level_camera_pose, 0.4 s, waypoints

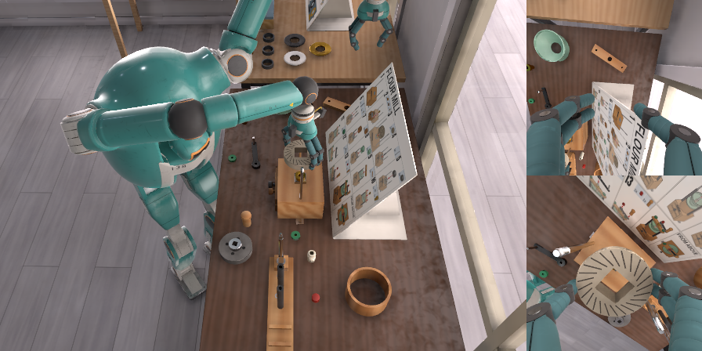R 74 1007 871, 0 100 -1, 68 0 -74, 93, tips 0 -56 146, 12 55 147, -12 54 147. L 294 869 1193, 1 100 -1, 100 -1 -1, 54, tips 0 36 145, 12 -35 146, -12 -35 147. Base. Camera 1221, -3 79 62, 100 3 0
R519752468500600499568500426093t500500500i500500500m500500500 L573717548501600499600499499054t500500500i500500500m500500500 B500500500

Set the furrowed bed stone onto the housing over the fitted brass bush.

R519763468500600499568500427078t500517500i500487500m500486500 Lt500501500
